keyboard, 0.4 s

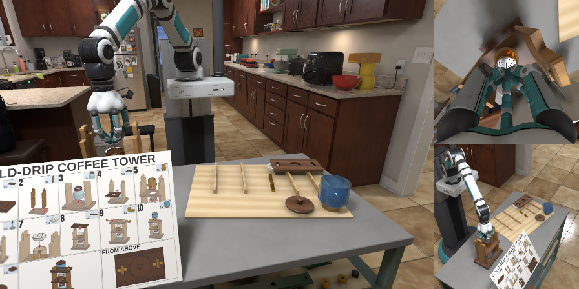R -327 263 723, 0 100 0, 19 0 -98, 7, tips 0 -11 145, 11 -4 145, 7 9 145, -7 10 145, -11 -4 145. Base. Camera 502, -1 37 93, 100 2 0

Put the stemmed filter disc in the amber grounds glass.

> f30 z7 index 1 0 1 middle 0 0 -1
